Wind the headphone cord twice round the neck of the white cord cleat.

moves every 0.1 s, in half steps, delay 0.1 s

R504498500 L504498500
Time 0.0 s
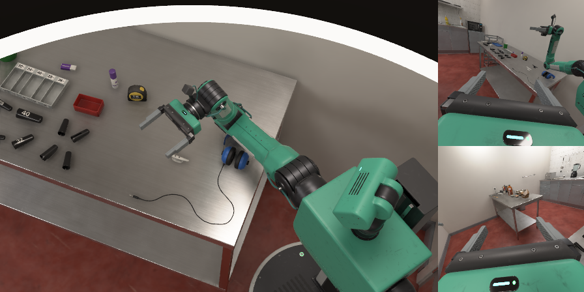C559 R463833449425513435434500575110e522908521 L502861316450513586586498551110e608902248

R504496500 L504496500
R504490498e500490500 L502490498e498494502
R504482498e500482500 L502482498e498486502
R504474498e500476500 L504474500e500476500
R504468500e500470500 L504468500e500470500
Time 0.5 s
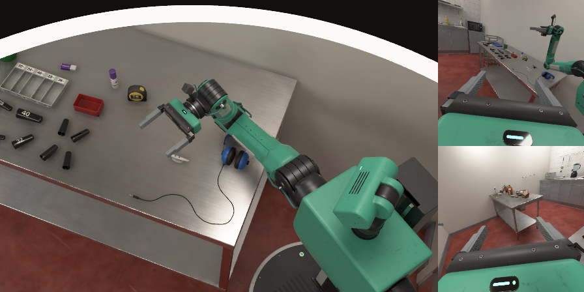C559 R463831449425513435434500575110e522906521 L502859316450513586586497551110e607900248

R504460500e500460500 L504460500e498462500
R504454500e498454502 L504456500e498460500
R504446498e496448504 L504448498e496456500
R504448498e496450502 L502450498e496456502
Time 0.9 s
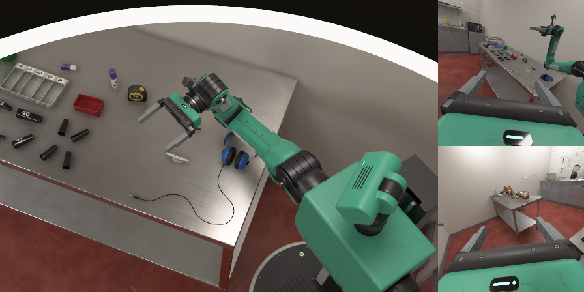C559 R463823449425513435434500575110e522898521 L502851316450513586586498551110e607892248

R502452500e500454500 L502452500e498456502
R502454500e500456500 L504456500e498456502
R504454500e500456500 L504456500e500458500
R504454498e500456502 L504456498e498458500
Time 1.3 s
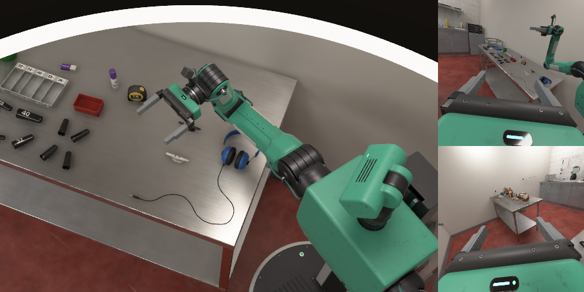C559 R463813449425513435434500575110e522888521 L502841316450513586586497551110e607883248

R504454498e500456502 L504454498e498460500
R504458500e500460500 L504458498e498462502
R504456500e500458500 L502456500e498458502
R504458500e502458500 L504458500e498460502
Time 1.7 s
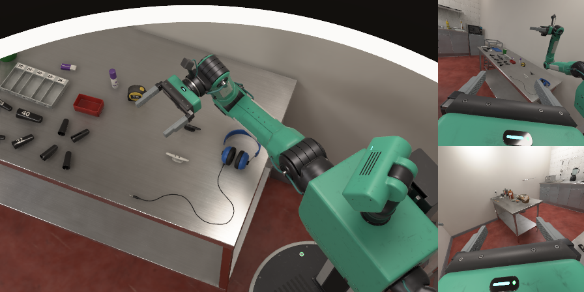C559 R463804449425513435434500575110e521879521 L502832316450513586586498551110e607874248

R504454498e500456502 L504456500e498458500
R504456498e500458500 L504458500e498460500
R504456500e500458500 L502458498e498458502
R504456500e500458500 L504456498e498458502
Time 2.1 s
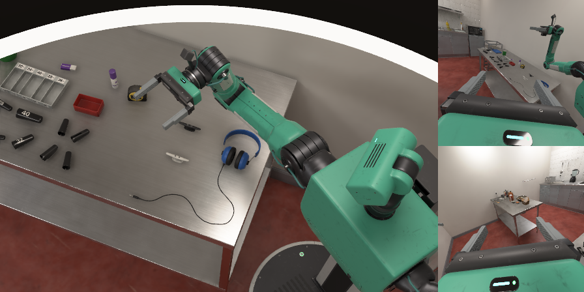C559 R463794449425513435434500575110e522870521 L502823316450513586586498551110e607864248

R504456498e500456500 L504456500e498458500
R504458498e502458500 L504458500e498460500
R504456500e500456500 L504456500e498458502
R504452500e500454500 L504454498e498458502
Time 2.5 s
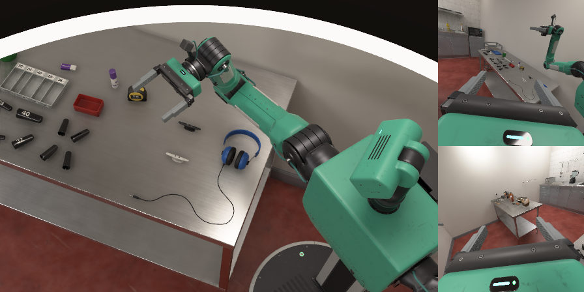C559 R463786449425513435434500575110e522861521 L502814316450513586586497551110e607855248

R504452500e500454502 L504452498e498456500
R504456498e500458500 L504458500e498460500
R504458498e500458500 L504458500e498460502
R504456500e500458500 L504456498e498458502
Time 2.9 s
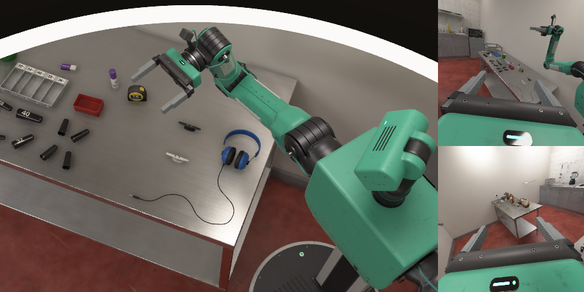C559 R463776449425513435434500575110e522852521 L502805316450513586586498551110e607846248

R504454500e500454502 L504454498e498456500
R504454498e500456502 L504456500e498460500
R504456498e500456500 L504456500e498460502
R504454500e500456500 L504456498e498458502
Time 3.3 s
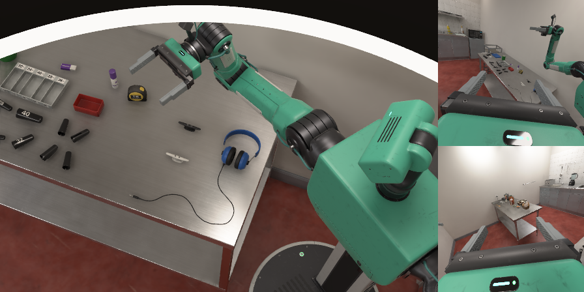C559 R463768449425513435434500575110e522842521 L502797316450513586586497551110e607837248

R506454500e500456500 L504456498e498456500
R506458498e500460500 L504460500e498460500
R504458498e500460500 L504458500e498462502
R504460500e502462500 L504460500e498462502
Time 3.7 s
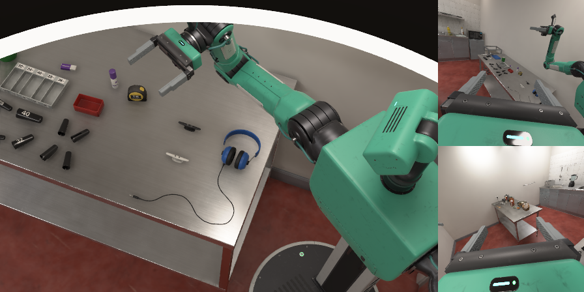C559 R463758449425513435434500575110e522833521 L502787316450513586586498551110e607828248

R504466500e504468498 L504466498e502464502
R504474498e504474498 L504476498e502472502
R504482498e502482500 L504482498e500482502
hold
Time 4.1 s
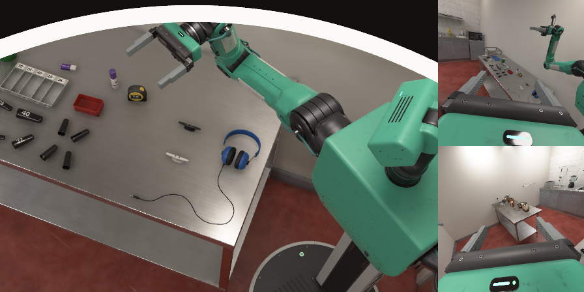C559 R463751449425513435434500575110e522827521 L502780316450513586586498551110e608820248

R504494500
hold
hold
R506496498
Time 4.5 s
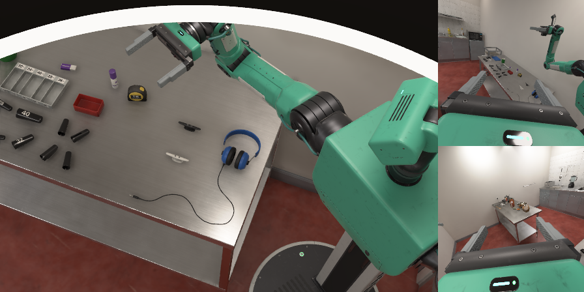C559 R462750449425513435434500575110e522826521 L502779316450513586586497551110e608820248

R506498498500500500460
R506530502502502498460
R506578508502506496460
R502604510502510494460
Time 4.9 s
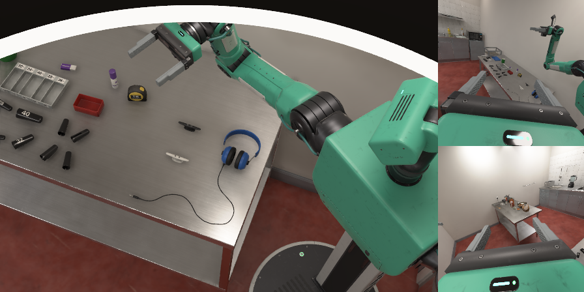C559 R463753449425514435435500576084e523828520 L502779316450513586586498551110e608819248

R496610510504510492472e561584477
R492610510504510492500e567576477
R492612508504510492500e571572475
R492610506504510490500
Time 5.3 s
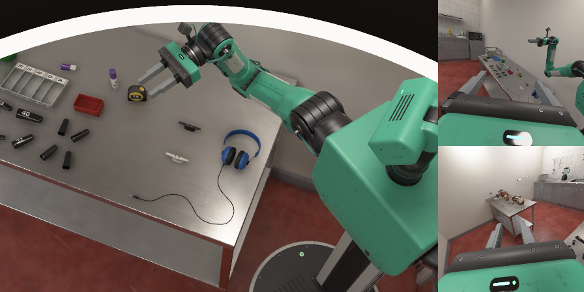C559 R461777451421519441440501580038e536847515 L502779316450513586586498551110e608819248

R490612506504510490500
R488612505504510490500
R488612503504510490500
R488610503504510490500
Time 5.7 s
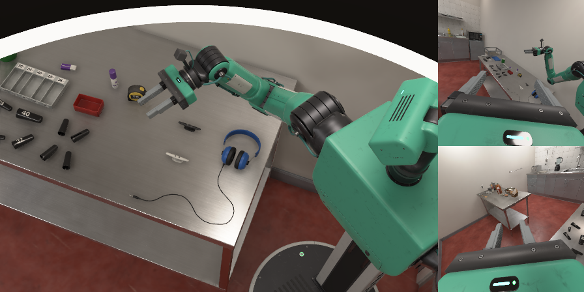C559 R458801453419526448447502584038e552861508 L502779316450513586586498551110e608820248

R486612503504510490500
R484612503504510490500
R484612503504510490500
R486612503504510490500
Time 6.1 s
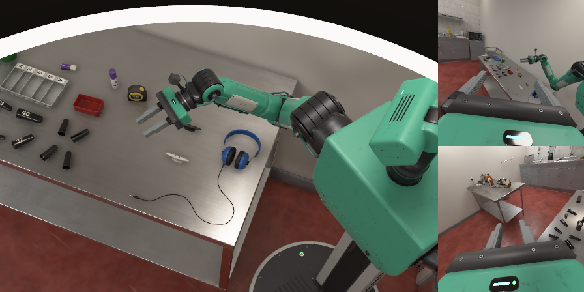C559 R455825453417533455453503588038e565869500 L502779316450513586586498551110e608820248

R486612503505512488500e538520468
R486614505505512488500
R486612505505510488500
R486610503507510488500
